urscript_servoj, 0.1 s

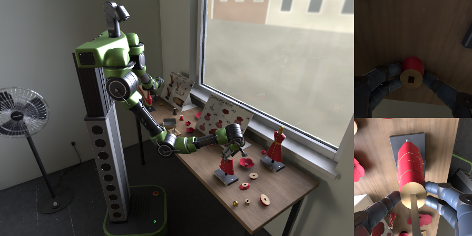R joints 14 26 88 36 -92 154, 615 -256 958, -18 26 -95, -88 -47 4, 33, tips 0 -25 146, 12 25 146, -12 24 146. L joints 77 40 41 -39 -97 -39, 128 839 820, -14 29 -95, -87 -49 -2, 28, tips 0 21 145, 12 -24 146, -12 -23 147. Torso joints 643. Base. Camera 287 -1177 1737, 4 87 -49, 100 -6 -2
servoj([0.2450, 0.4546, 1.5443, 0.6319, -1.6121, 2.6878]) # right
rq_move(189) # right
set_thumb([0.000, -0.025, 0.146]) # right
set_index([0.012, 0.025, 0.146]) # right
set_middle([-0.012, 0.024, 0.146]) # right
servoj([1.3390, 0.6989, 0.7219, -0.6830, -1.6995, -0.6887]) # left
rq_move(199) # left
set_thumb([0.000, 0.021, 0.145]) # left
set_index([0.012, -0.024, 0.146]) # left
set_middle([-0.012, -0.023, 0.147]) # left
set_torso([0.643])
set_base([0.000, 0.000, 0.0000])

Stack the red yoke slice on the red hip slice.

servoj([0.2455, 0.4511, 1.5415, 0.6308, -1.6040, 2.6823]) # right
rq_move(218) # right
set_thumb([0.000, -0.011, 0.141]) # right
set_index([0.012, 0.014, 0.143]) # right
set_middle([-0.012, 0.012, 0.143]) # right
servoj([1.3385, 0.7000, 0.7168, -0.6848, -1.6982, -0.6872]) # left
rq_move(230) # left
set_thumb([0.000, 0.009, 0.141]) # left
set_index([0.012, -0.012, 0.144]) # left
set_middle([-0.012, -0.011, 0.143]) # left
set_base([0.000, 0.000, 0.0003])
